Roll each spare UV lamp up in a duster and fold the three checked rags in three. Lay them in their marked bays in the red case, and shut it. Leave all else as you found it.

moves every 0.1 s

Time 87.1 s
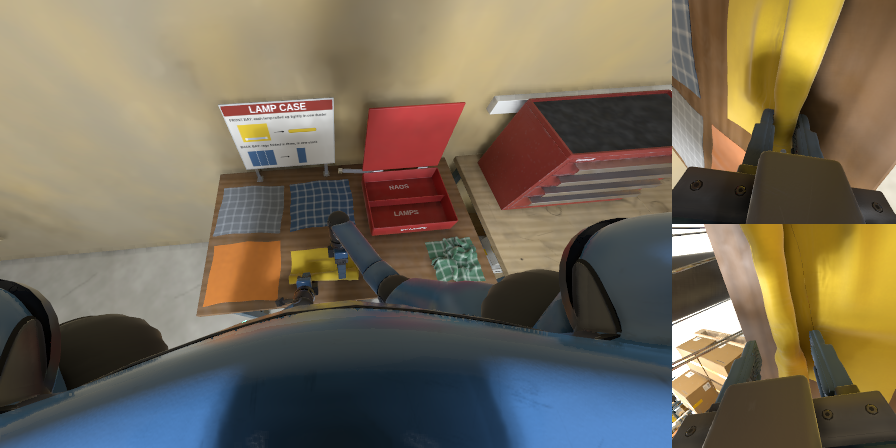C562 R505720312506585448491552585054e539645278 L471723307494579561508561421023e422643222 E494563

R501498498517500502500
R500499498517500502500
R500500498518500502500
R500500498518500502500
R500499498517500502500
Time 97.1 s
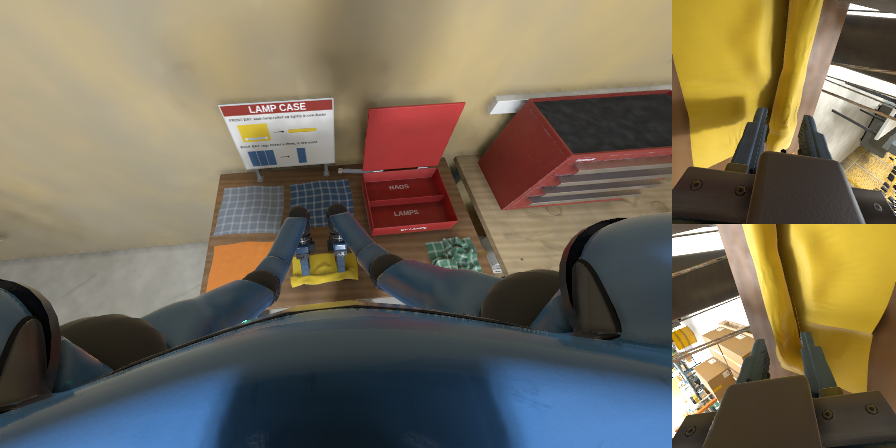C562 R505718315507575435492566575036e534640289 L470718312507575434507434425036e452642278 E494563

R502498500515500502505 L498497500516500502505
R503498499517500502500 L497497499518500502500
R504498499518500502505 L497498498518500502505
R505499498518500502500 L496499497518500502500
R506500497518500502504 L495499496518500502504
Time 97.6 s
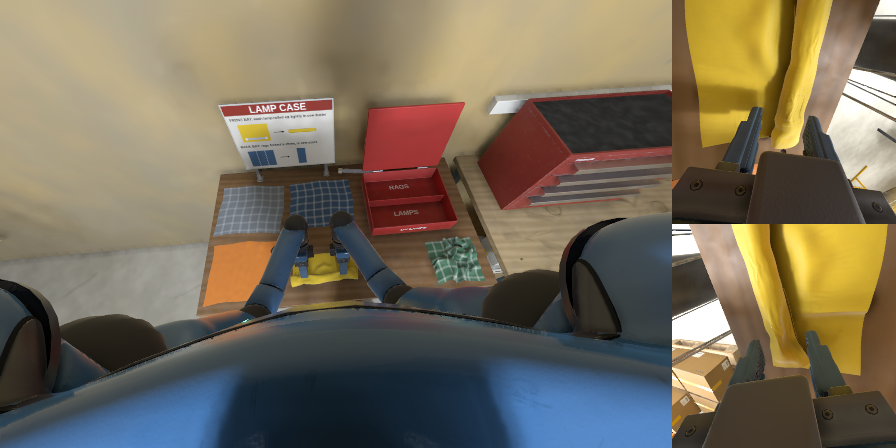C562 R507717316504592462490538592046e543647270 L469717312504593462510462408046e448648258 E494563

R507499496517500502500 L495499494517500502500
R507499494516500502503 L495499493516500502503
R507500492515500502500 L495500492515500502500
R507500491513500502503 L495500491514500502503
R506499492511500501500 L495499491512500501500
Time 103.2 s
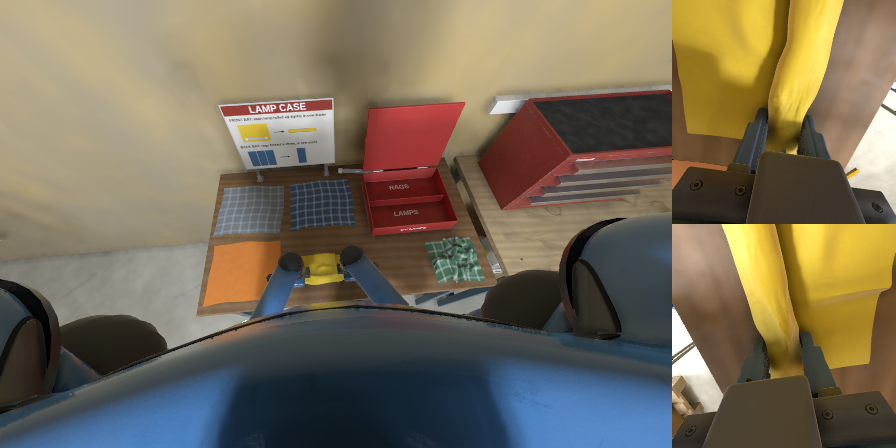C562 R512726311500600500489500599035e557649247 L465726305500600501510501401034e441648231 E494563

hold
hold
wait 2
R500500500500500500495 L500500500500500500495
hold
R500500500500500500495
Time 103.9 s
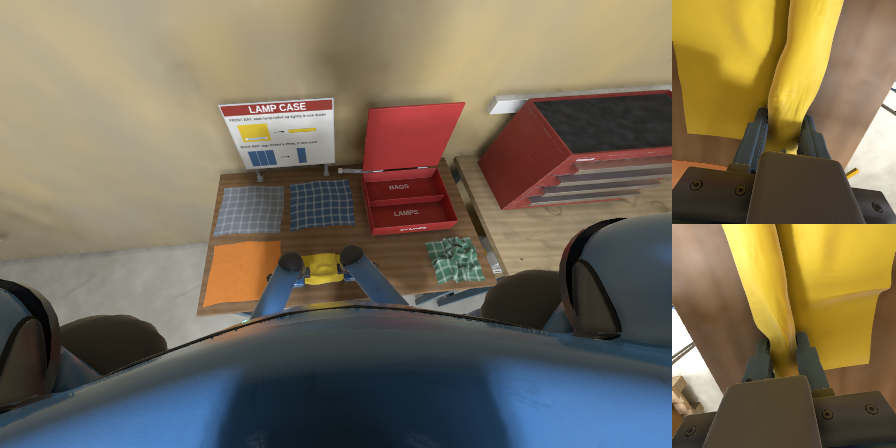C562 R512726311500600500489500599027e557649247 L465726305500600501510501401029e441648231 E494563

L500499500500500500495
R500500500500500500495
L500500499500500500495
hold
L500500500500500500495
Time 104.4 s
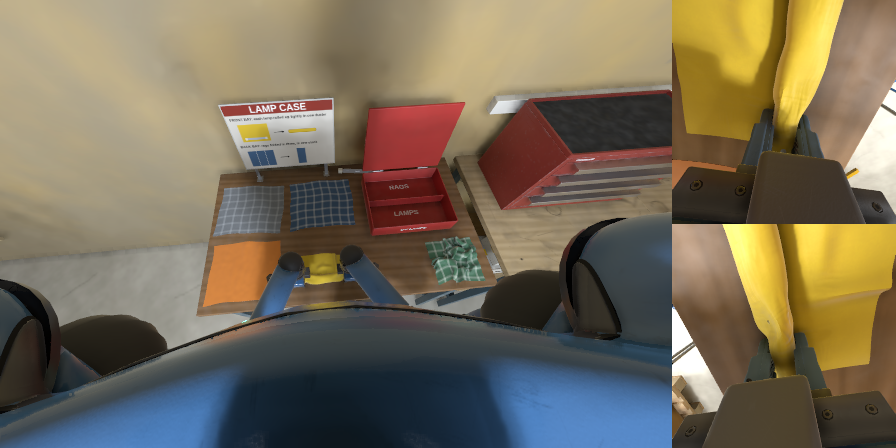C562 R512726311500600500489500599024e557649247 L465726305500600501511501401024e441648231 E494563

hold
hold
R500499500495500500500 L500499500495501499500
R500498500491500499500 L500498500490500499500
R500497501489500498500 L500497501488500499500
R500497501488500499500 L500497501488501499500
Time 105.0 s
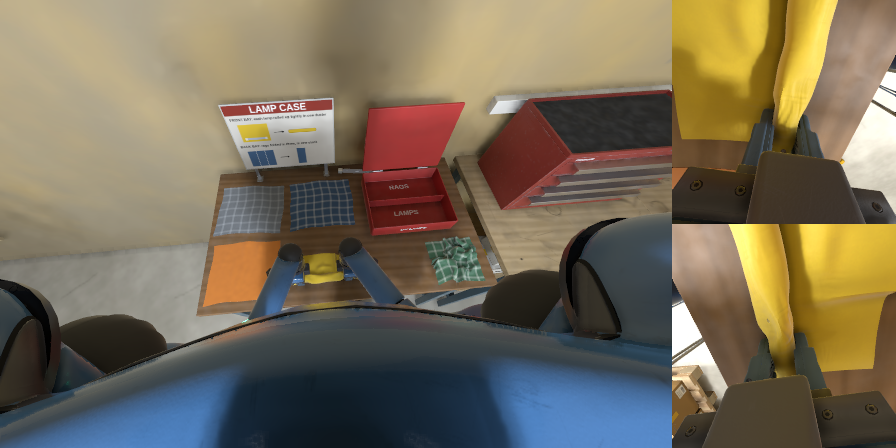C562 R512725311502599487489514598024e554649252 L465725305502599486510486401024e443649237 E494563

R500497501487500499500 L500497501487500499500
R500497500486500498500 L500497500487500499500
R500496500486500498500 L500496500486500498500
R500496500486500498500 L500496501486500498500
R500496501486500499500 L500496501486500499500
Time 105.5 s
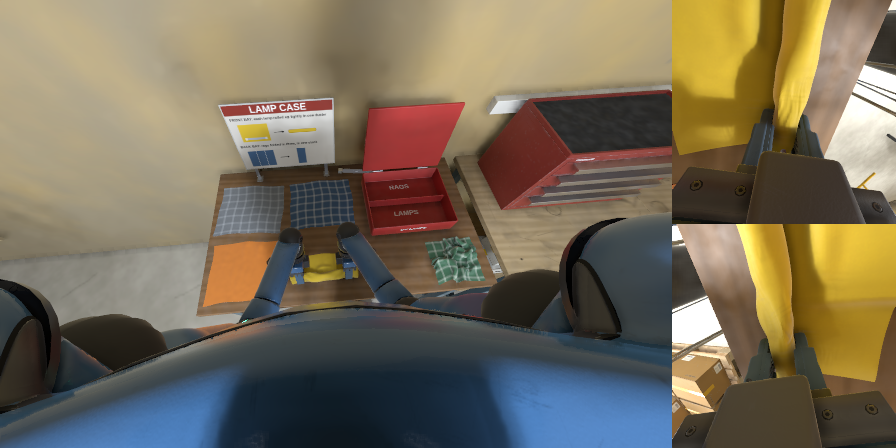C562 R512724311504592461490539591024e547648265 L465724306505592461510461408024e446649251 E494563

R500496501486500499500 L500497501486500499500
R500497500486500498500 L500497501486500498500
R500497500487500498500 L500496501487500498500
R500497501487500499500 L500497501487500499500
R500498501488500499500 L500498501488500499500
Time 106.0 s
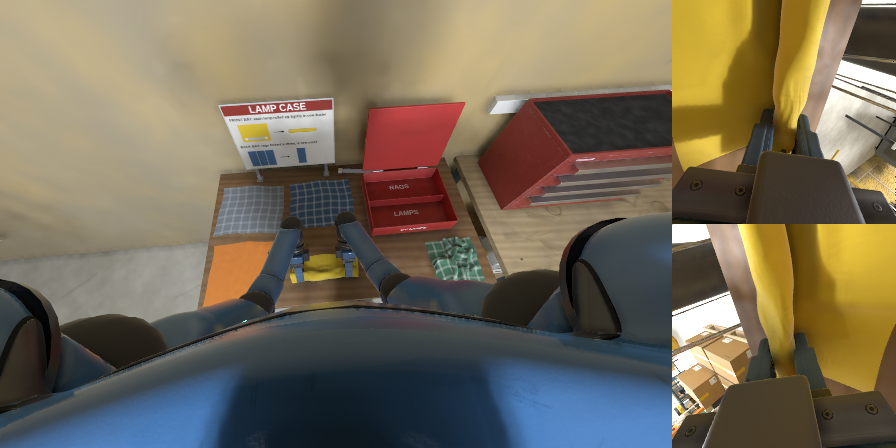C562 R512722311507579439492562578024e540645279 L465722306507579439508438422024e449646268 E494563

R500499500489500499500 L500499501489500499500
R499499500490500499500 L500500500490500499500
R500499500494500499500 L500499500494500500500
R500499500498500500500
L500500499
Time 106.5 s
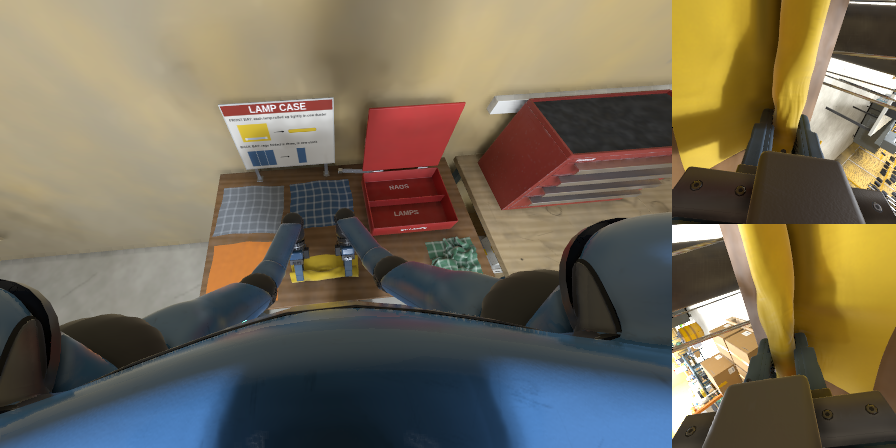C562 R512722311507570429493571570024e537641289 L465722306508571430507429430024e450642278 E494563

L500500499
hold
hold
L500500501500500500510
L500500500500500500505
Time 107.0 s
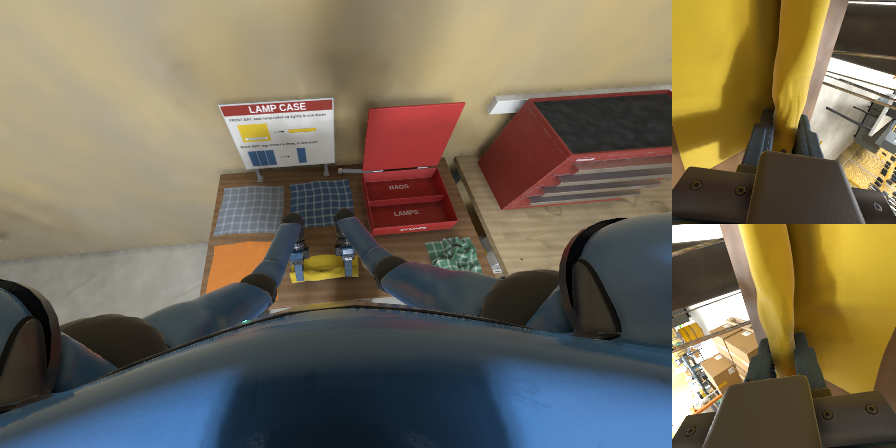C562 R512722311507571430493571570024e536641289 L465722306508571430507429430024e450642278 E494563

L500500500
hold
hold
hold
hold
hold
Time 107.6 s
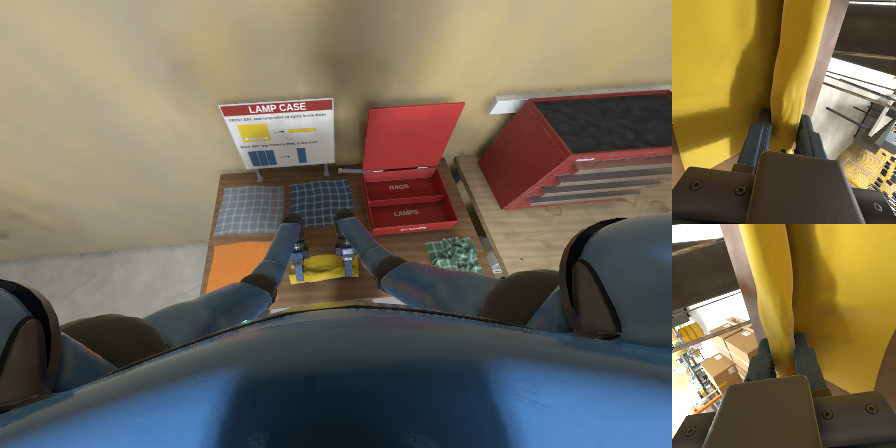C562 R512722311508571430493571570024e536641289 L465722306508571430507429430029e450642278 E494563

L500494505504500500517
L499489509508500501529
L499491506513500502500
L500495502516500502500
L500497499517500502500
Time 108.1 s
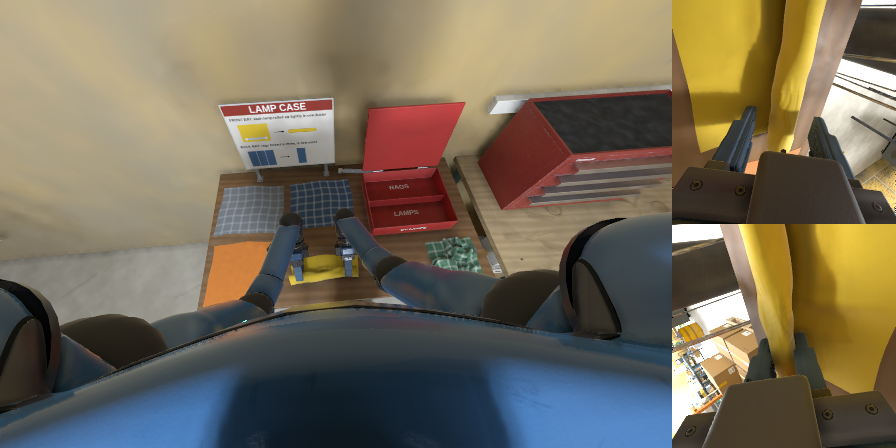C562 R512722311508571430493571570024e536641289 L464718309506584447509446416058e449646267 E494563

L500498498517500501500
L500499498517500501500
L500500499518500502500
L500500498518500502500
R500500500 L500499498517500502500
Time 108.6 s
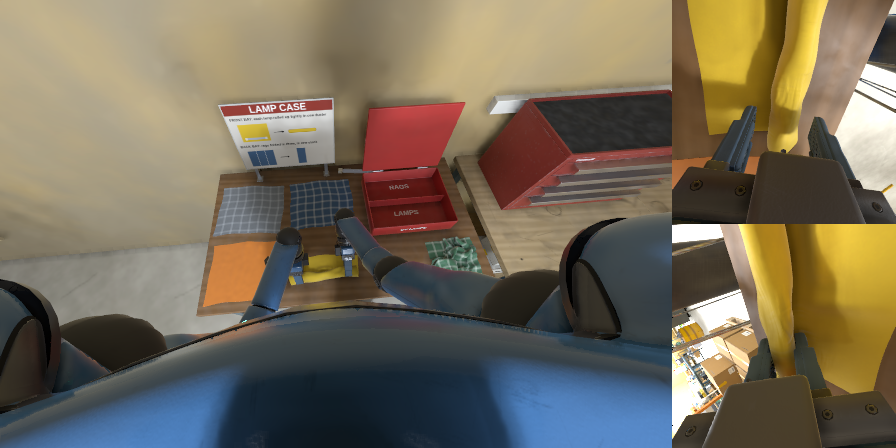C562 R512722311508571430493571570024e536641289 L464718308503598478510478403058e445649246 E494563

L500500498517500502500
L501500498518500502500
L500500498518500502500
L500500498517500502500
L500500498517500501500
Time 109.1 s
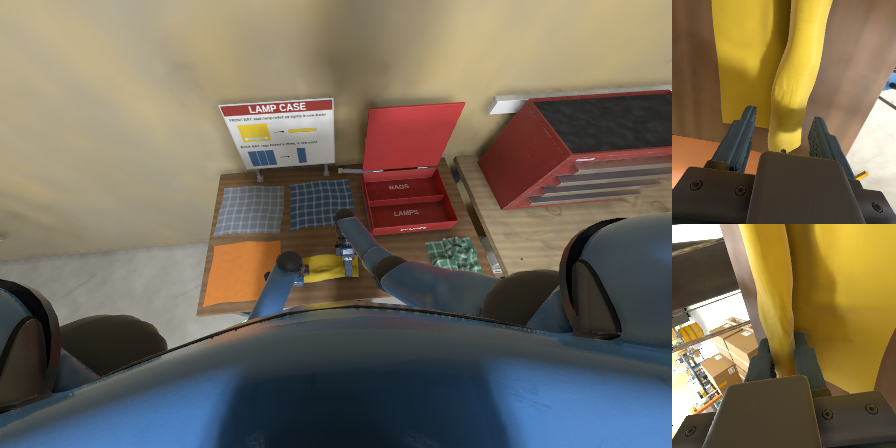C562 R512722311508571430493571570024e536641289 L464718308499599511510511401058e439647228 E494563

L500500498518500501500
L500501498518500502500
L500501498518500502500
L500501498517500502500
L500501498517500502500
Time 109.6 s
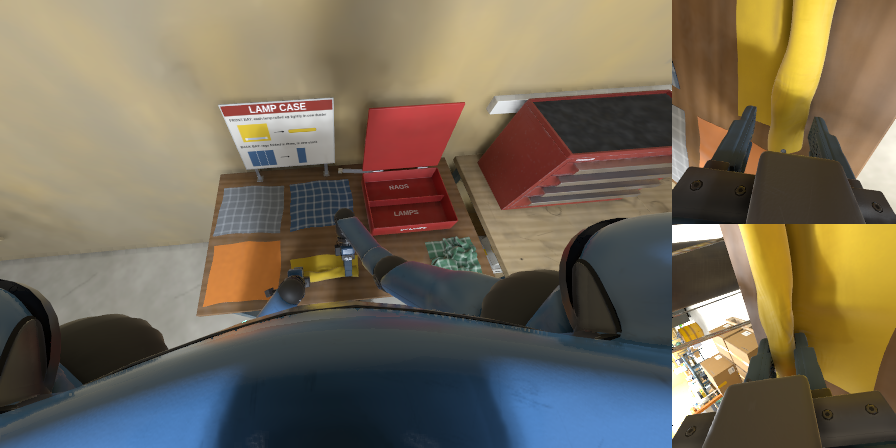C562 R512722311508571430493571570024e536641290 L464718307495590544509544411058e429643216 E494563

L500503500518500502500
L500505502518500502495
L500506503518500501500
L500506504516500501500
L500505505510500501500
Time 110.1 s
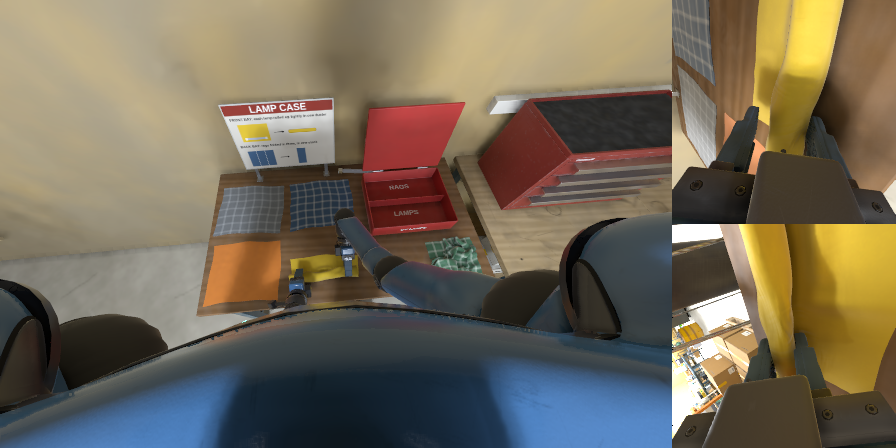C562 R512722311508571430493571570024e536641289 L465721308493572569507570429053e419641217 E494563

L500504505504500500495
L499504505
L499503504500500500495
hold
L499501503500500500495
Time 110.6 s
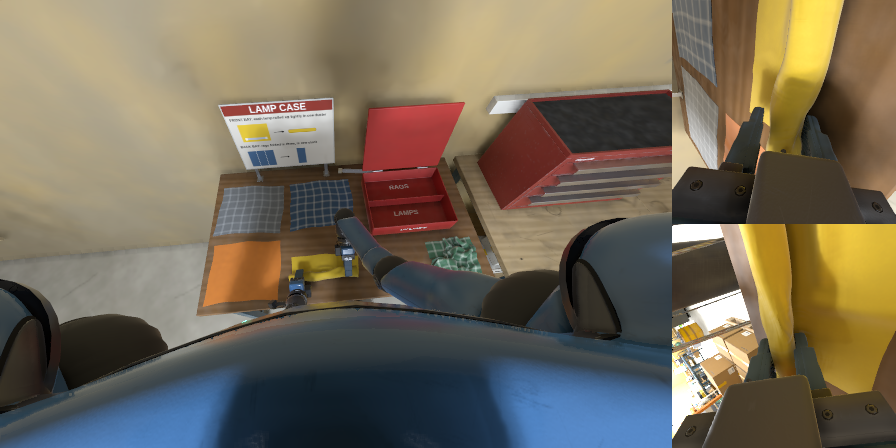C562 R512722311507571430493571570024e536641290 L464722309493571570507571429038e419641218 E494563

hold
hold
hold
hold
hold
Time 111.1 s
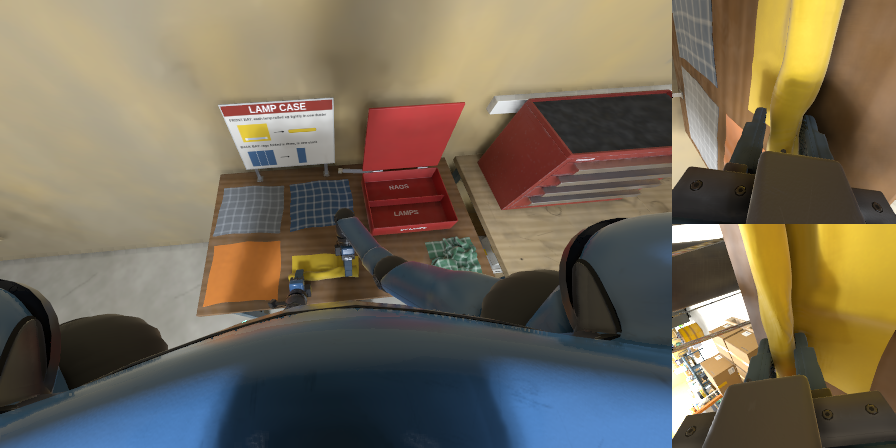C562 R512722311507571430493571570024e536641290 L464722309493571570507571430037e419641218 E494563

hold
L500499500500500500495
hold
L500500500
hold
L501500500500500500495
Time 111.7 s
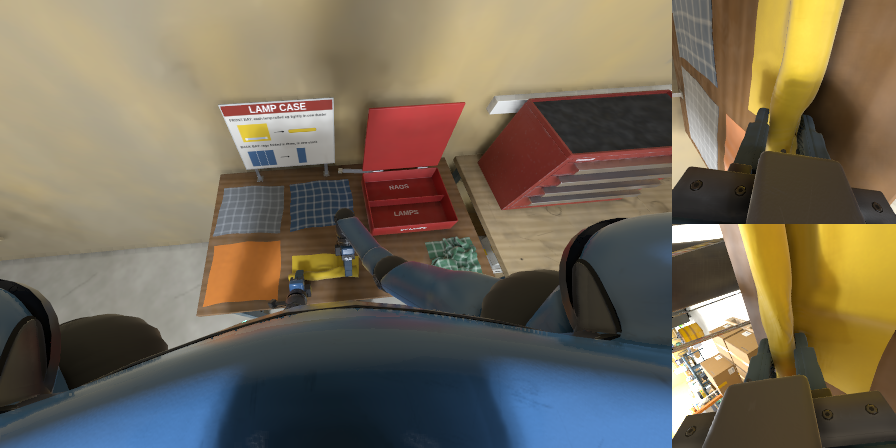C562 R512722311507571430493571570024e536641289 L464722309493571570507571430033e419641218 E494563

hold
L500500500500500500495
hold
L500499500500500500495
hold
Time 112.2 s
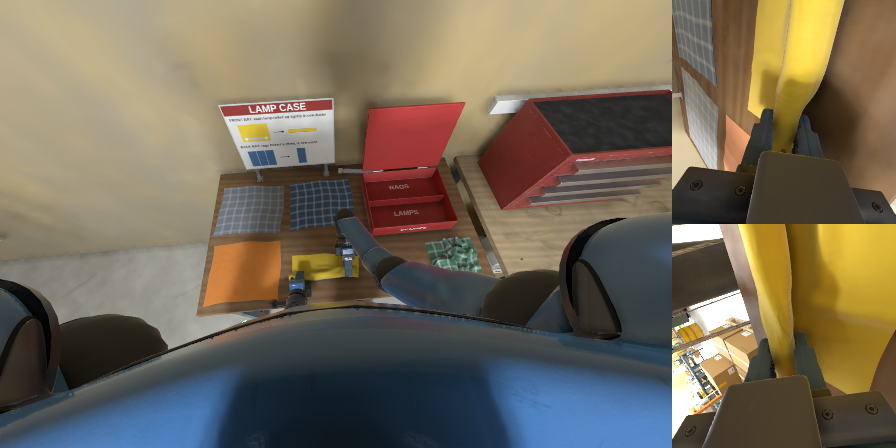C562 R512722311507571430493571570024e536641289 L464722309493571570507571429024e420641218 E494563

L500500500501500500495
hold
hold
R500499500500500500510
R500499500500500500505
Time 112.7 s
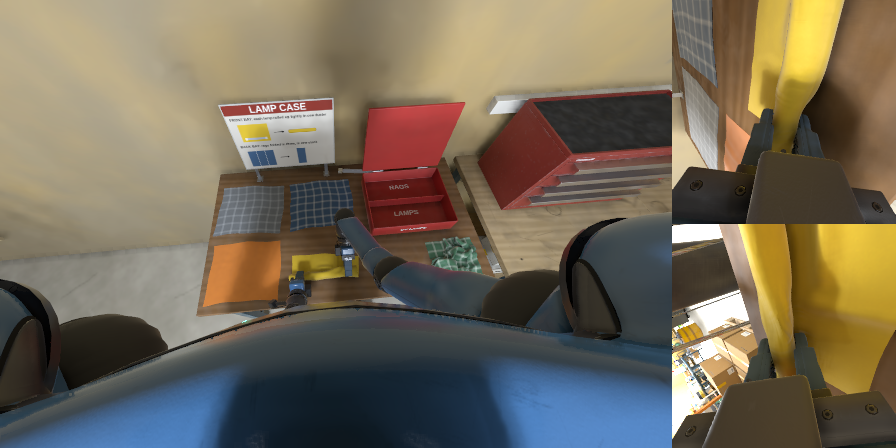C562 R512722311507571430493570571024e537641289 L464722309493571571507571430024e419641218 E494563

hold
hold
hold
R500500500
hold
hold
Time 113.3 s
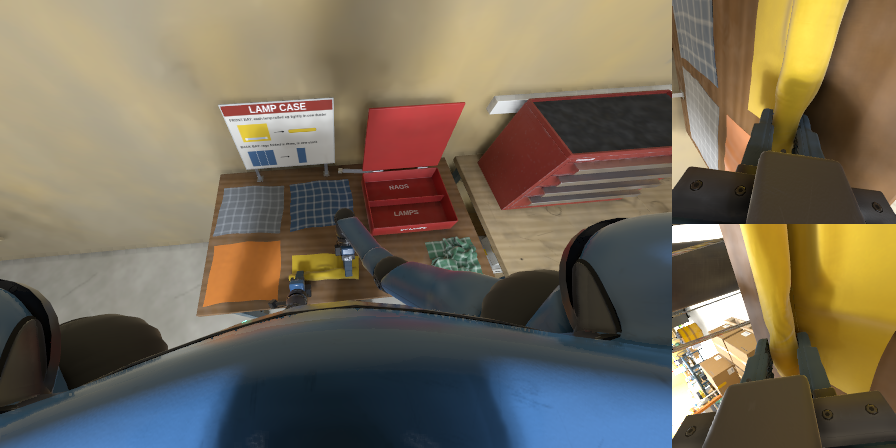C562 R512722311507571430493570571029e537641289 L464722309493570571507571430024e419641218 E494563

R499494505503500500517
R499490509508500501529 L500500500499499500500
R500491507513499502500 L500500500494499500500
R500494502516500502500 L500500499488500499500
R500497499517500502500 L500500498486500498500
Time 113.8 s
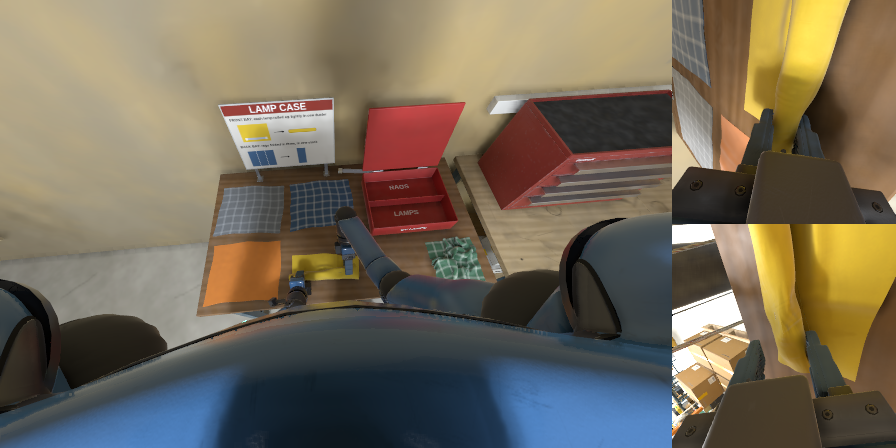C562 R512718314506583444491556582053e541645278 L464722309493577564508564424024e422642217 E494563

R501499498517500501500 L500500498485500498500
R500499498517500501500 L500501499484500498500
R500499498517500502500 L500501500483500498500
R500500498517500502500 L500501499482500498500
R500500498518500502500 L501500499482500498500
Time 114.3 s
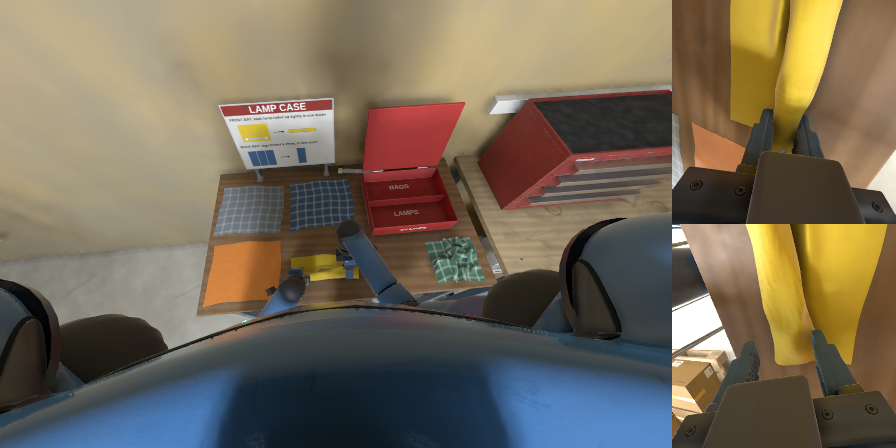C562 R512718313503597474490526596058e549649260 L464722308496593538510538408024e432644218 E494563

R500500498518500502500 L501500499482500498500
R501500498517500502500 L500500498481500498500
R501500498517500502500 L500500498481500498500
R500500498518500502500 L500500499481500498500
R500500498518500502500 L500500500481500499500
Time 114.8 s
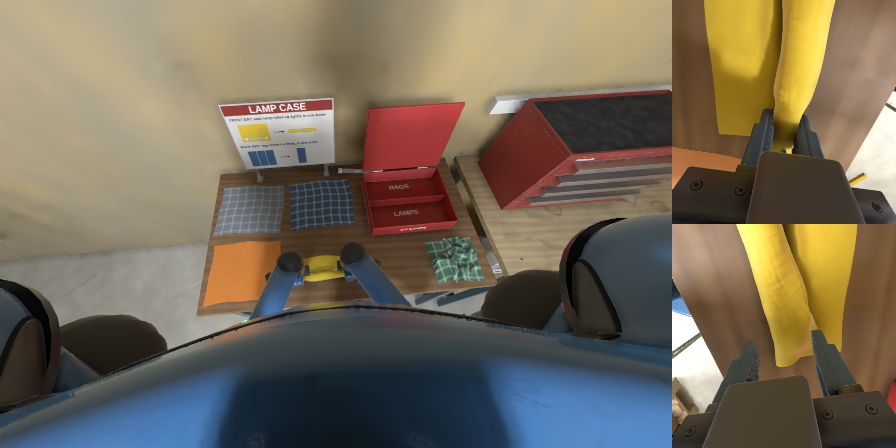C562 R512718312500600508489492599058e560648244 L464723308501600503511503401024e441648231 E494563

R500501498517500502500 L500499499481500499500
R501501499517500502500 L500499499481500498500
R501500499518500502500 L500500499481500498500
R500501498518500502500 L500500499482500498500
R500501498517500502500 L500499499482500498500
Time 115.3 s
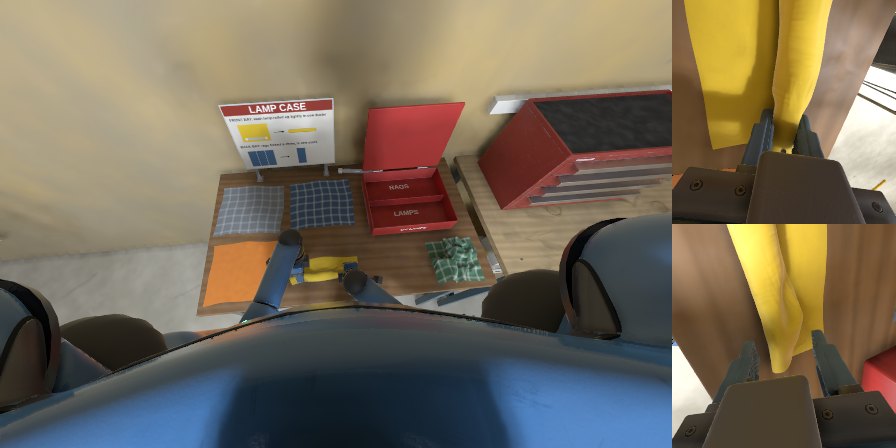C562 R512718312496591541490459591058e573645237 L464723307504594467510467406024e446649250 E494563

R500503500517500502500 L500499499483500498500
R500506503518500502495 L500499499484500499500
R500507504518500502500 L500499499484501499500
R499506504516500502500 L500499500484501498500
R499505504510500501500 L500499500485500498500
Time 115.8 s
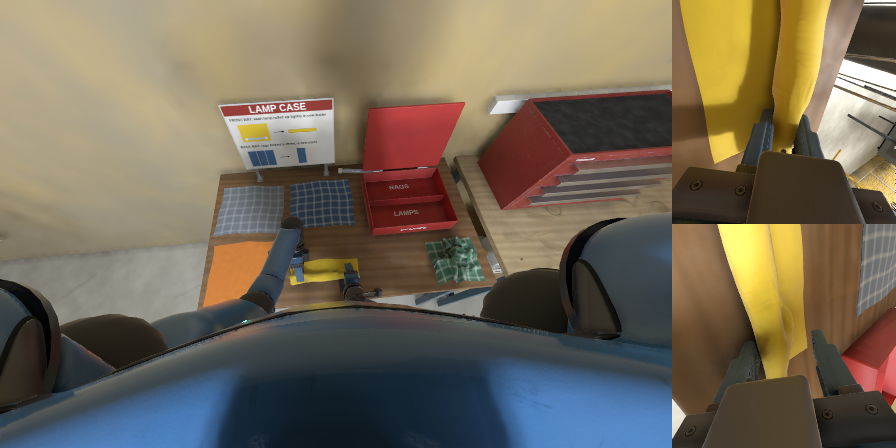C562 R512721313493573568492432572058e581643241 L464722307507579439508439421024e449645270 E494563

R499504505 L500499500487500499500
R500504506501500500495 L500499500493500499500
hold
R500502504501501500495
hold
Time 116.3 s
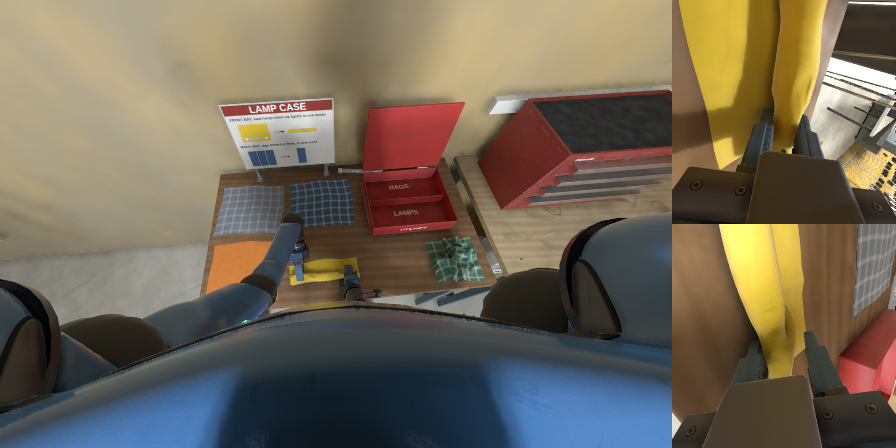C562 R512722314493571570492430571043e580643241 L465722307508571430507430429024e450642278 E494563

R500500503501500500495
R500501502
hold
hold
hold
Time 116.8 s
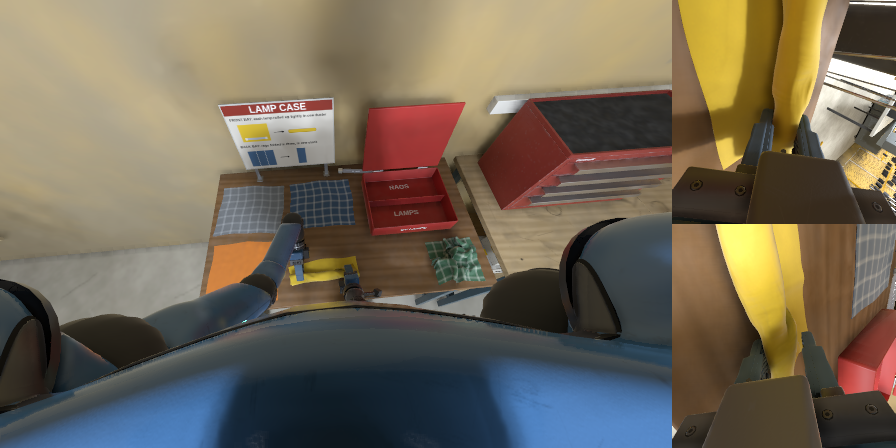C562 R512722314493571570492429570038e580644241 L465722306508571430507430429024e450642278 E494563

hold
R500499500500501500495
hold
hold
hold
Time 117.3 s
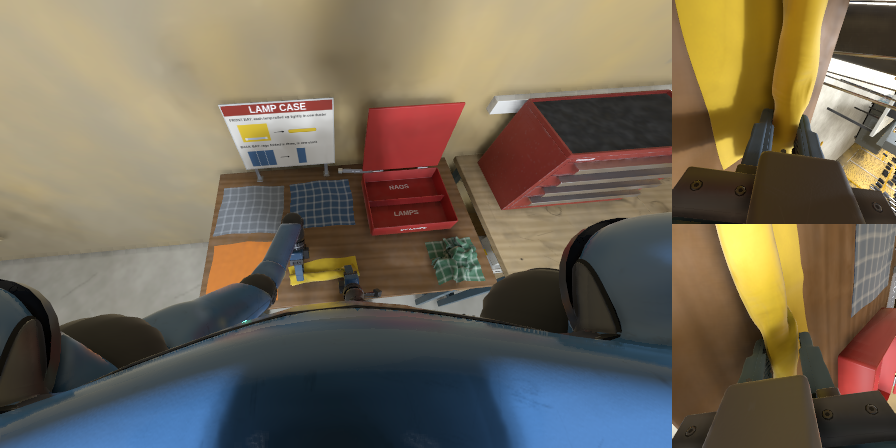C562 R512722314493571571493429570033e580644241 L465722306508571430507430429024e450642278 E494563

R500500500500500500495
hold
R500500500500500500495
hold
R500500500500500500495
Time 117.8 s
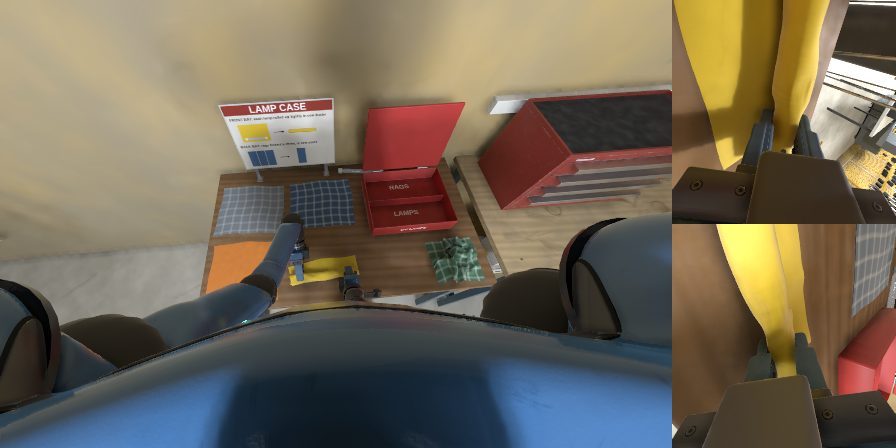C562 R512722314493571571492429570024e580644241 L465722306508571430507430429024e450642278 E494563

hold
R500500500500500500495
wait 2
L500500499500501500510
L500500499500500500505
L500500500
hold
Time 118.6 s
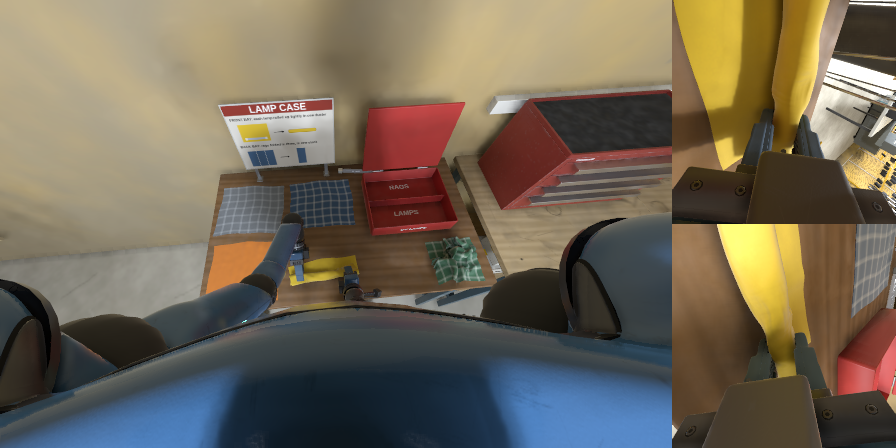C562 R512722314493570571492429570024e580644241 L465722306508571430508429430024e450642278 E494563

hold
hold
hold
hold
hold
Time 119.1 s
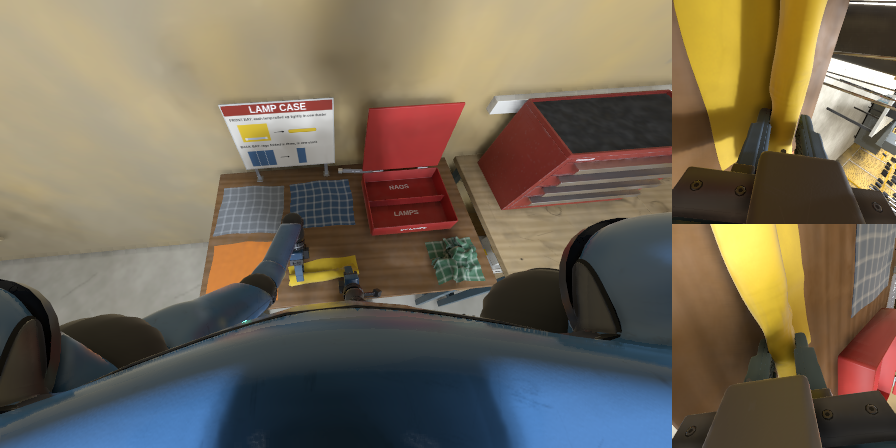C562 R512722314493571571492429570024e580644241 L465722306508571430507430429029e450642278 E494563

L500494505504500501517
R500500500499500500500 L499489509508500501529
R501500499494500500500 L499491507512500501500
R500500499489500499500 L499495503516500502500
R500500499486500499500 L500497499517500502500
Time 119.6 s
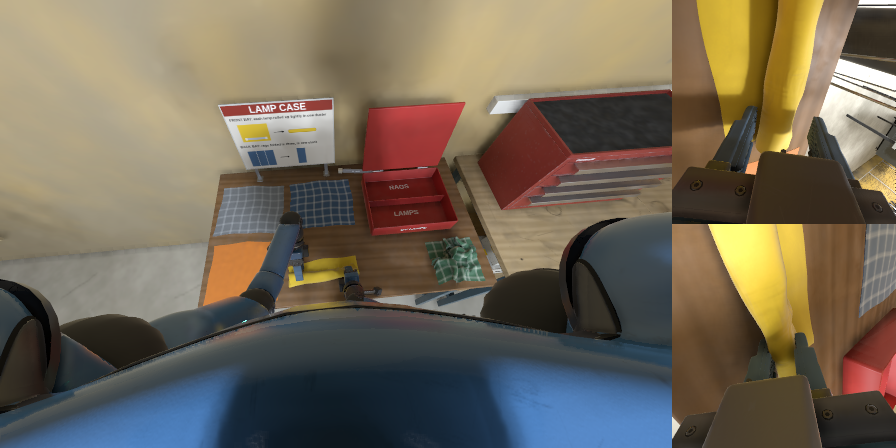C562 R512722314494577564492436576024e578644239 L464719309506583444509444418058e449646267 E494563

R500500498485500499500 L500498498517500502500
R500500498484500498500 L500499498518500502500
R499500499483500498500 L501500498518500501500
R499500500482500498500 L500500498517500501500
R500500499482500498500 L500500499517500502500
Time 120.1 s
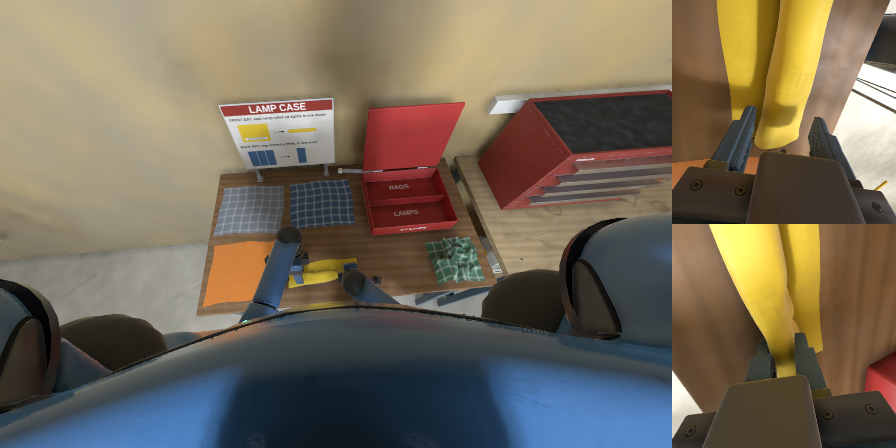C562 R512722314497593537490463592024e569646238 L464718308503597475510475404058e445649246 E494563

R500501498482500498500 L500500499517500502500
R500501498481500498500 L500500498517500502500
R500500499481500498500 L500500498518500502500
R500499499481500498500 L501500498518500502500
R500499499481500498500 L500500498517500502500
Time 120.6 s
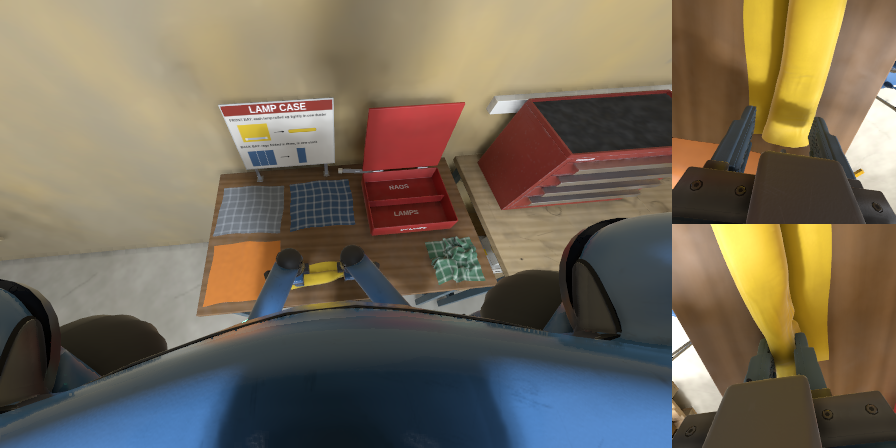C562 R512722313500600502490498599024e557649247 L465718308499600508510509401058e439647228 E494563

R500500499481500498500 L500500498517500502500
R500500499482500498500 L500501498518500501500
R500499499482500498500 L500501498518500501500
R500499499482500498500 L500500498518500502500
R500499499482500498500 L500501499518500502500
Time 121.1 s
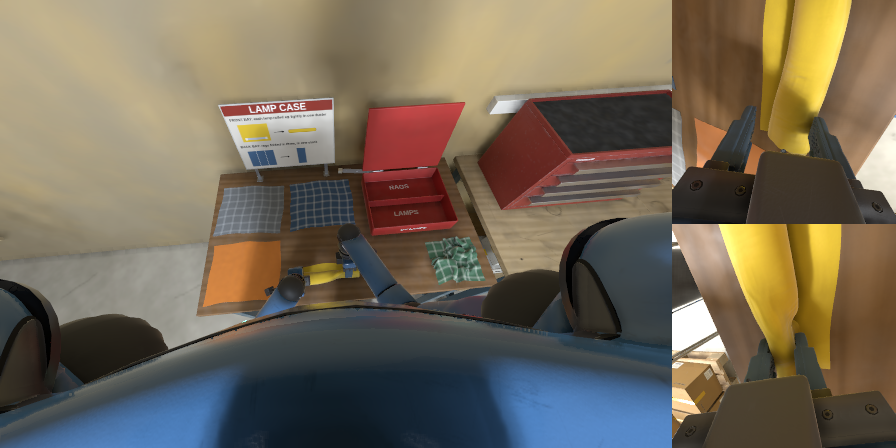C562 R512722312503594467490533594024e548649263 L465718307495591541510541409058e429643216 E494563

R500499499482500498500 L500504500517500502500
R501499500483500498500 L500506502517500502495
R501499500484499498500 L499506503518500502500
R500499499485500499500 L500505504517500501500
R500499499486500499500 L500505505510500500495
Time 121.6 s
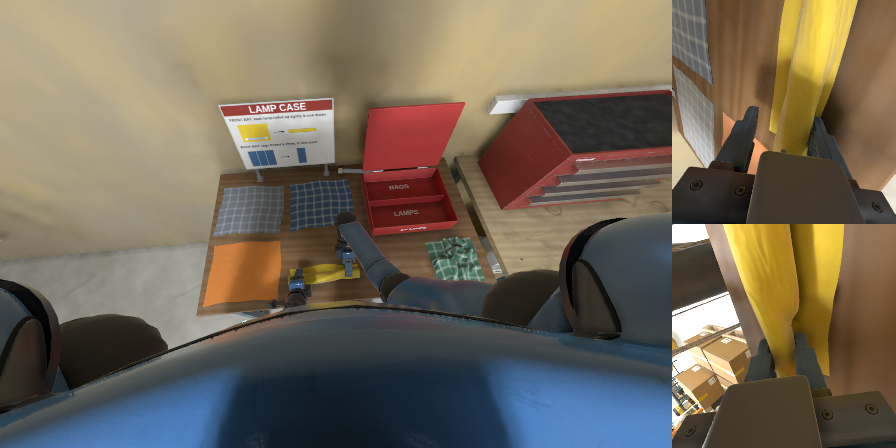C562 R512722311506579439492561579024e540644281 L464721308493573568507569428053e418641217 E494563

R500499499487500499500 L500504505503500500495
R500499500492500499500 L499504503500500500495
L499504502500500500495
L499502501500500500495
L499502500500499500496
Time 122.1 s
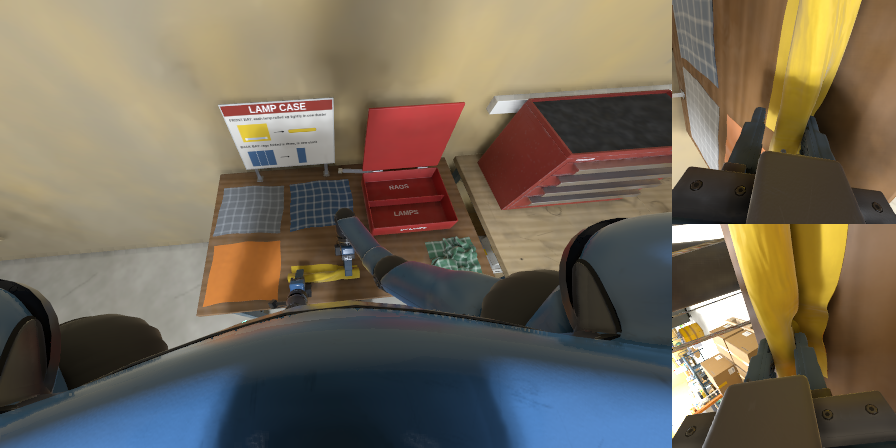C562 R512722311507571429493571570024e536641289 L464722309493570571507571430039e419641218 E494563

hold
hold
L500500501
hold
L500499500
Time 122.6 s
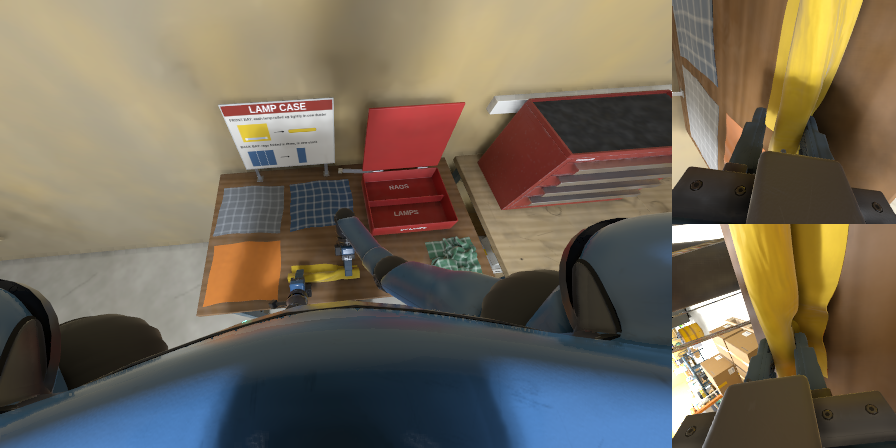C562 R512722311507571430493571570024e536641289 L464722309493570571507571430038e419642218 E494563

L500497498500500500503
L500494495500500500506
L500491493
L501490493500500500508
L501491493
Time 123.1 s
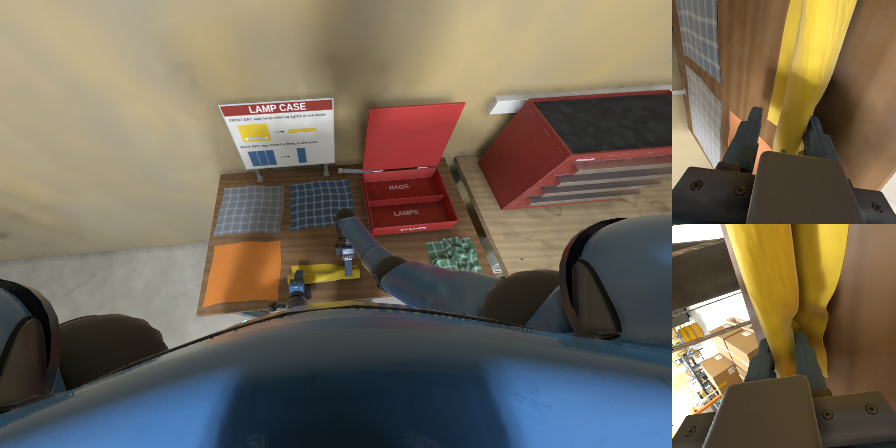C562 R512722311507571430493571570024e536641289 L465719306492570571507571430046e416640218 E494563

R500500500 L501493494
L500496497
L500499499
hold
hold
R500501499505500501500 L500500501496500500500
